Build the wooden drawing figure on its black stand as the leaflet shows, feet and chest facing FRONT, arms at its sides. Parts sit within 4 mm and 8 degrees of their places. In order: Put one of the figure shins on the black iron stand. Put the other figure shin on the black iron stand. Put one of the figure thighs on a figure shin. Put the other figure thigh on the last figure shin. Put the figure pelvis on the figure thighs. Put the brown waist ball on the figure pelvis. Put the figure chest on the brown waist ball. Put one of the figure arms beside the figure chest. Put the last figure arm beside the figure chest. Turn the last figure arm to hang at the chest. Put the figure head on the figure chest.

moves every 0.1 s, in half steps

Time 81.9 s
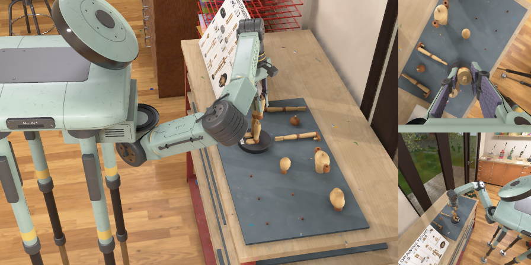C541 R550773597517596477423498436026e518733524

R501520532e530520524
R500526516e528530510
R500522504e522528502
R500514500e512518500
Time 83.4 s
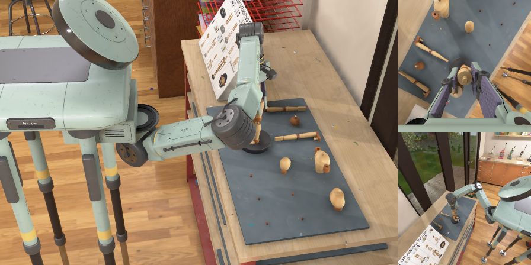C541 R550779600516596478423498436026e524739527

R500512500
R500512500
R500512500
R500510500
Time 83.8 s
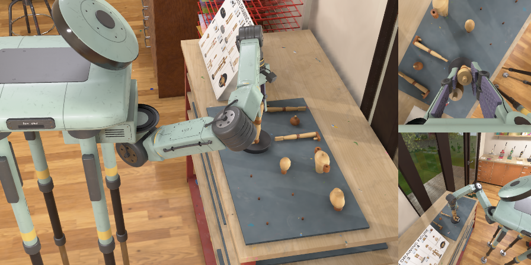C541 R550781600516596478423498436026e525740526

R500508498
hold
hold
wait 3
R500500500498500500514
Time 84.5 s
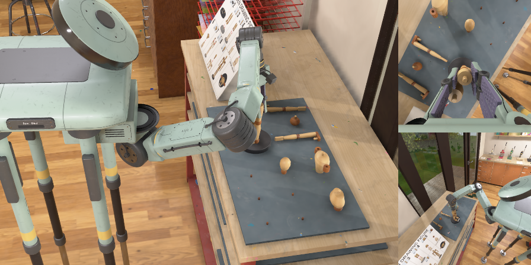C541 R550782600516596478423498436026e525740526

hold
R500500500500500500500
R500500500
hold
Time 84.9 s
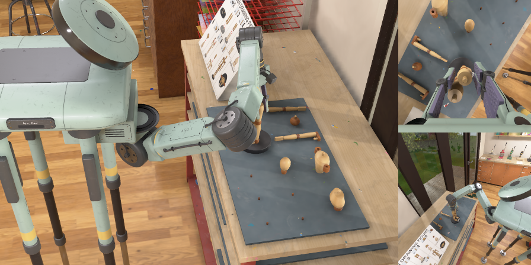C541 R550782600516596477423498436040e525740526

hold
R498494502
R496484504
R494466508
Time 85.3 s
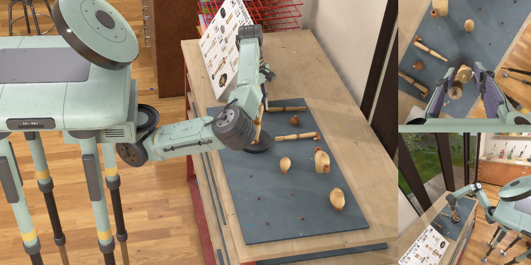C541 R550780600516596477423498436040e525740527

R492450512
R492444512500498500500
R494452508500496500500
R506466496500490498506
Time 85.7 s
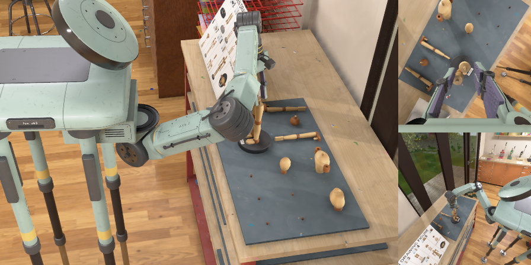C541 R549769602517596478425498434040e523735530

R518482476500480496500
R535502455500474494513e499532452
R549520433500468492500e497550432
R559532421500464492513
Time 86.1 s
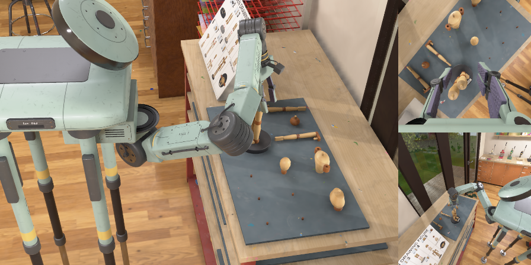C541 R557771592525595482439501420055e522740521

R561536417500464492500
R557536417498466494512e469546422
R557536415498466494500e453530423
R557536415498464494511e447526427
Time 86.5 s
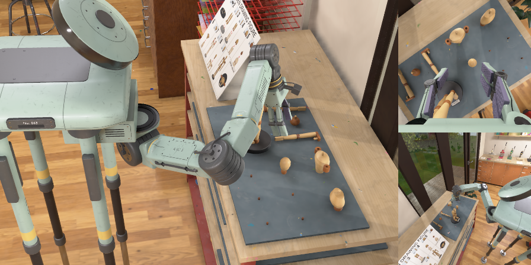C541 R569778574533594489462503408070e516750505

R559538415498464494500e455540435
R557538417498466494512e465554445
R557538417498468494500e469560451
R557538419496468494510e471556458
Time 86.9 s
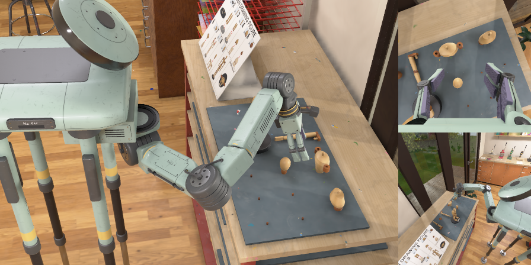C541 R581786556538592497485503401086e508760492

R559540417496468494500e475558464
R559544421498468494500
R559548423498470494500
R557548431498474496500
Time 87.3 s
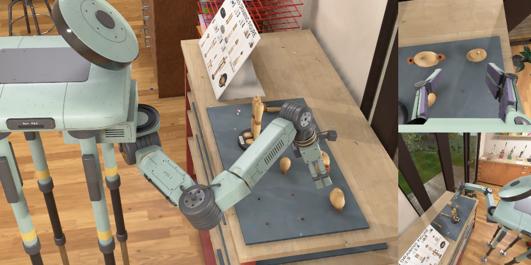C541 R594796540541591505508501400090e503773486

R553548443498478496500
R545544459498484496500
R530534476498490498500
R516518490498496498500
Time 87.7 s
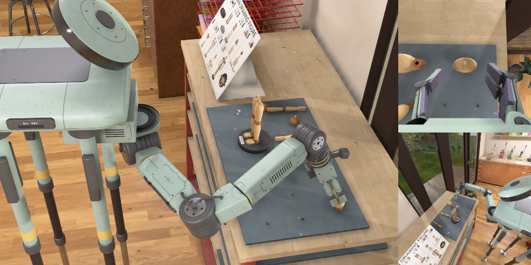C541 R602804532542591508519500402090e503780485

R506506498
hold
hold
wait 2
R504512502
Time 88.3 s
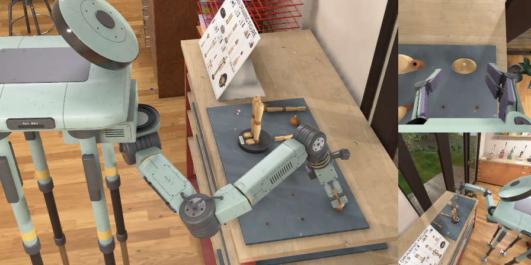C541 R602804532543590508518500402090e503780484

R510524504
R518540504
R522548504500502500500
R520544504
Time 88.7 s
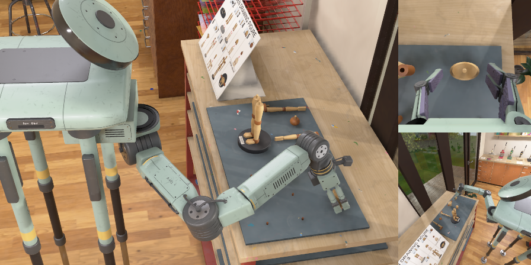C541 R606813533542590508518500402090e504784485

R514530504
R506514502
hold
hold
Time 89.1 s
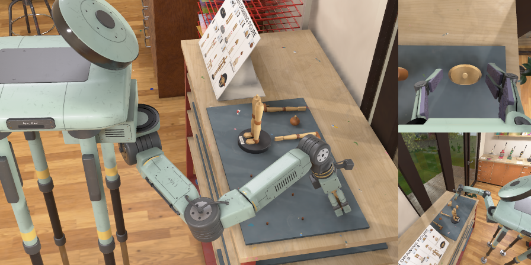C541 R607816533543590508518500402090e505785486

R500500500500500500462
hold
hold
hold
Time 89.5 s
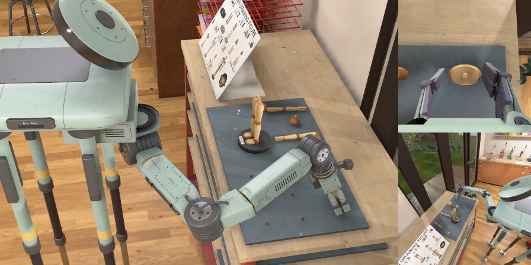C541 R607816533543590508518500402074e505785486

hold
hold
hold
hold
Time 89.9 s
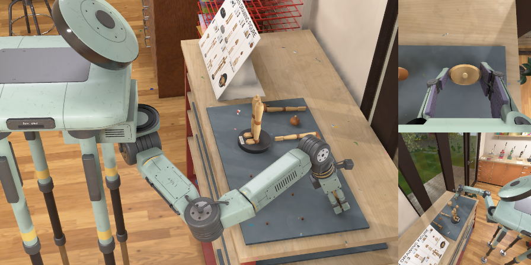C541 R607816533543590508518500402063e505785486

hold
hold
R500488500
R500474500
R494456506
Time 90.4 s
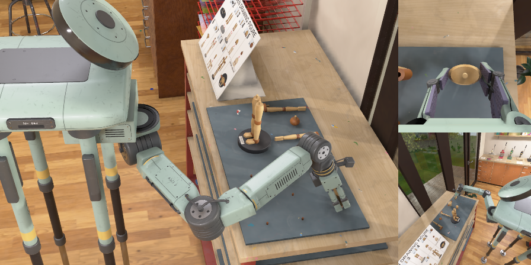C541 R607812533542590507518500402063e506784486

R486442518
R471432536
R459430551
R447430565
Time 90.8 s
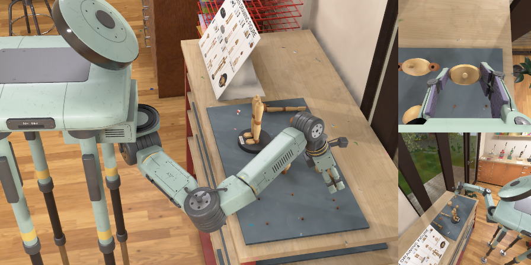C541 R600798541543590507517500402063e506776487

R443434569
R443440571e508464512
R441442573e512464516
R441444575
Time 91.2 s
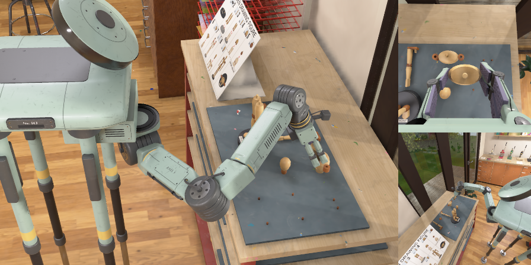C541 R588786556543590507517500402063e507768489

R439444577
R439446577
R439450577
R437450577
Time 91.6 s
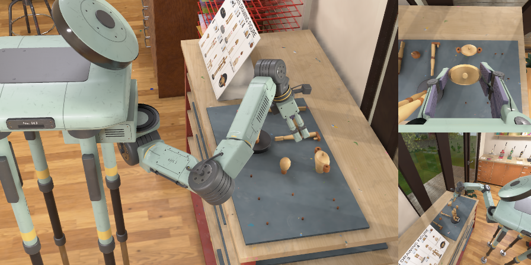C541 R575775572543590507517500402063e509758495

R437452577
R437454577
R439456577
R439458577
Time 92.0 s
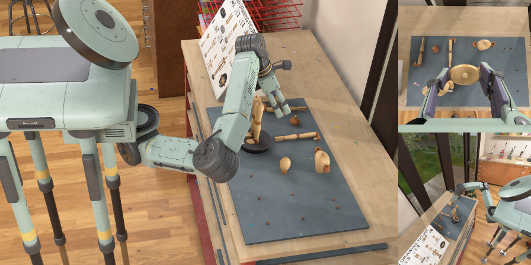C541 R562765588543590507517500402063e512747503

R439464577e517456552
R445474567500498500500
R457488553
R469504538
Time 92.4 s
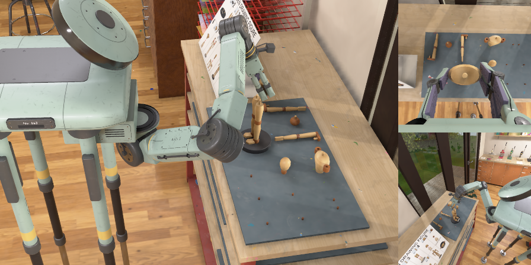C541 R551760602543590507518499402063e515738513

R480518526
R490524512
R496524504
R500516500
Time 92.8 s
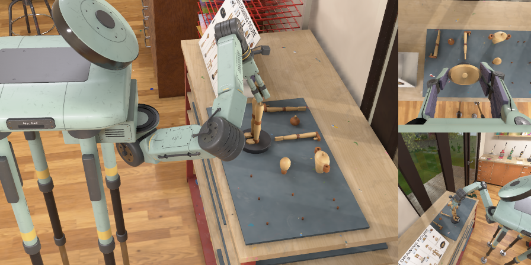C541 R549765604543590507518500402063e516738514

hold
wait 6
R498500500500500502500
R498504500
R500506500
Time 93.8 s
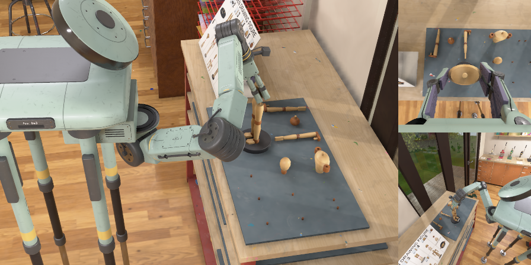C541 R549766604542590508518500402063e516739514

R500510500
R500512500
R500512500
R500510500
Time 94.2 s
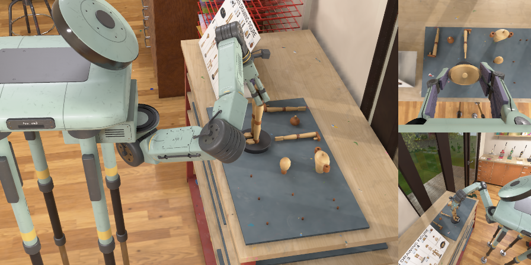C541 R549768604542590507518500402063e516740513

R500508500
R500508500
hold
hold
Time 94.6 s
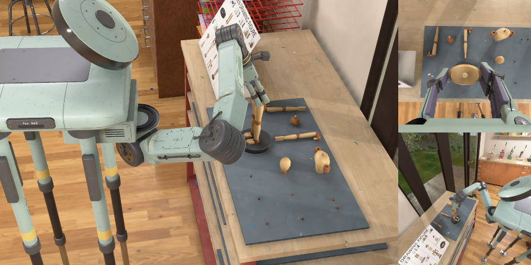C541 R549770604542590508518500402063e516740513

hold
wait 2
R500500500500500500519
hold
hold
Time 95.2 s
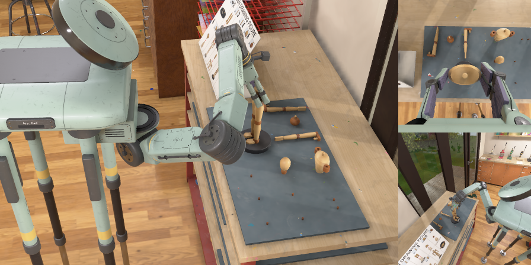C541 R549770604542590508518500402070e516740513

hold
hold
hold
R496494500
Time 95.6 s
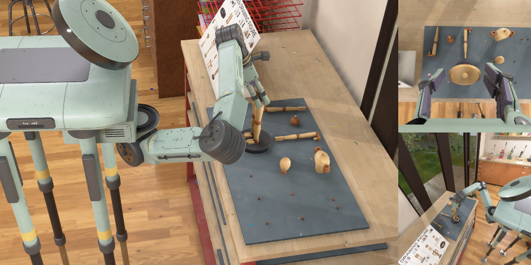C541 R549770604542590508518500402082e516740513

R492482498
R486468498500498500500
R484456498498494500500
R498456500498486502496
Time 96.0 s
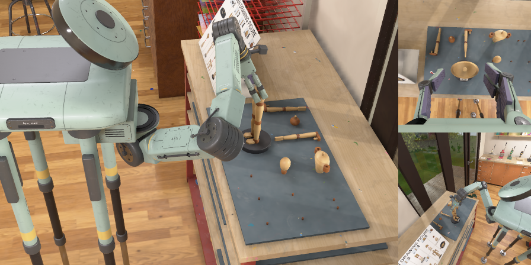C541 R546762603542590508521499402082e515738513

R520460504496476502500
R540476509496468504490
R548492515496462504500
R552510519496460504494e540540517
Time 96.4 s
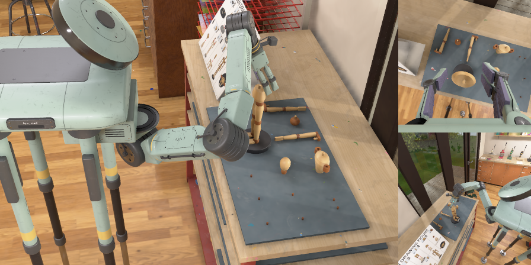C541 R554758606536592515544497410071e519741516

R552522523496460504500
R552536527496462504493
R550546529498462504500
R550554529498460502493
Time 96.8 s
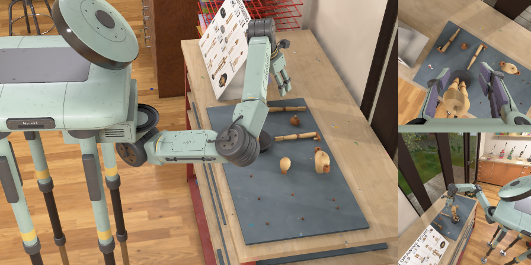C541 R565766611527594522568497427061e527750520

R548562529498460502500
R548568531498462502494
R549574533498460504500
R551582533498460504500
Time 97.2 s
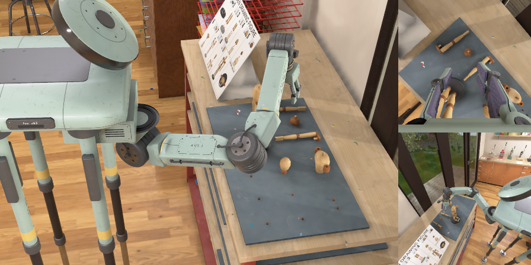C541 R576781618517595527586498449053e534760525

R551590533500462504500
R547590533500466502500
R543588533500472500500
R534570527500482500500
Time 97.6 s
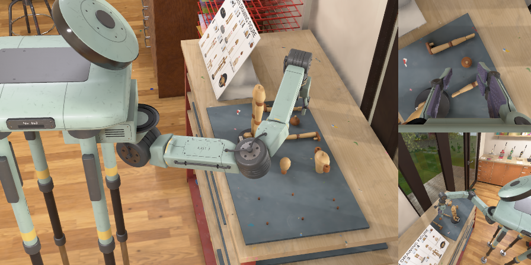C541 R585800625509595529596500471053e540772531

R522548518500490500500
R512526510
R504510504500498498500
hold
